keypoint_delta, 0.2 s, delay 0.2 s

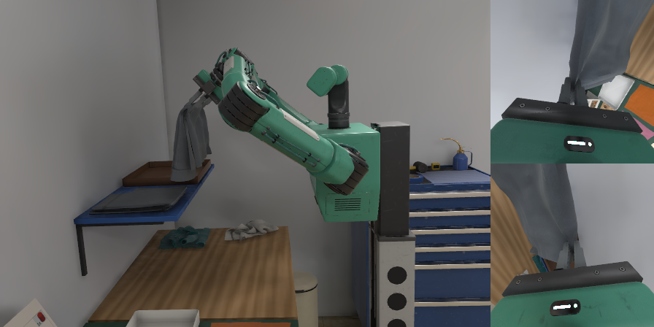R -168 69 1656, -76 65 6, -64 -76 4, 8. L -184 69 1461, -76 64 5, 64 76 -4, 8. Base. Camera 753, -1 18 98, 100 5 0

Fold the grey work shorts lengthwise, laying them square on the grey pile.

R449503496497495499503502499 L448503496496495500502502500 B500500500
